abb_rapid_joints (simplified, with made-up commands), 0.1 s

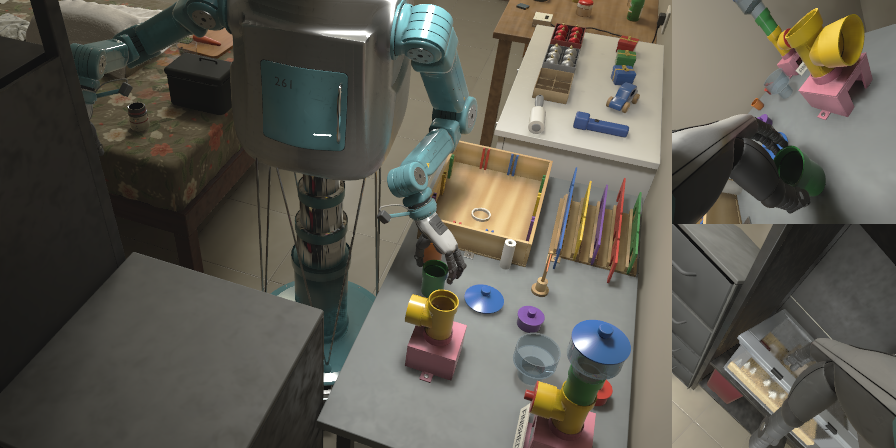R joints -21 53 31 130 54 -75 16, 360 -424 272, 0 0 -100, 100 0 0, 96, tips 15 -12 123, 21 106 124, 4 106 125. L joints -32 13 -4 128 -29 -86 82, 221 350 71, 0 1 -100, -34 -94 -1, 65, tips 15 -7 124, 21 -88 126, 4 -85 125. Torso joints 393. Base. Camera 1320 453 1112, -73 -23 -64, -31 95 2
T_ROB_R: MoveAbsJ [-21.2,53.3,31.1,129.6,53.5,-75.2,16.3], v10, fine, tool0;
T_ROB_R: g_MoveTo 96.0;
T_ROB_R: Set_thumb [15.0,-12.0,123.1];
T_ROB_R: Set_index [21.2,105.6,124.3];
T_ROB_R: Set_middle [4.0,106.3,125.3];
T_ROB_L: MoveAbsJ [-31.7,13.2,-4.2,128.3,-28.7,-86.0,82.2], v10, fine, tool0;
T_ROB_L: g_MoveTo 64.8;
T_ROB_L: Set_thumb [14.8,-6.9,124.5];
T_ROB_L: Set_index [21.1,-88.4,125.7];
T_ROB_L: Set_middle [3.8,-85.0,125.4];
Set_torso [393.4];
Set_base [0.0,0.0,0.0];

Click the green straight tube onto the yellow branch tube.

T_ROB_L: MoveAbsJ [-31.7,13.1,-4.3,128.0,-28.9,-85.7,82.4], v20, fine, tool0;
T_ROB_L: g_MoveTo 57.6;
T_ROB_L: Set_thumb [14.8,-10.9,124.5];
T_ROB_L: Set_index [21.2,-84.4,125.7];
T_ROB_L: Set_middle [3.8,-80.0,125.4];
Set_base [0.0,-0.1,0.0];
